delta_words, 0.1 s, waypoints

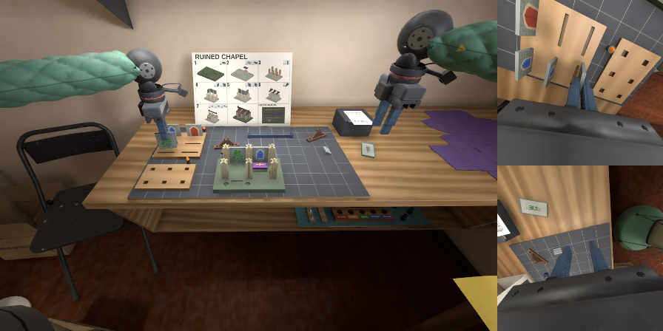R 361 279 495, 1 100 0, 1 0 -100, 34. L -275 361 579, 0 100 0, 15 0 -99, 5. Camera 462, 0 65 76, 100 0 0

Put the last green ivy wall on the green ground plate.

R right 0 tipaway 0 L right 22 up 11 near 10 ccw 10 close 5
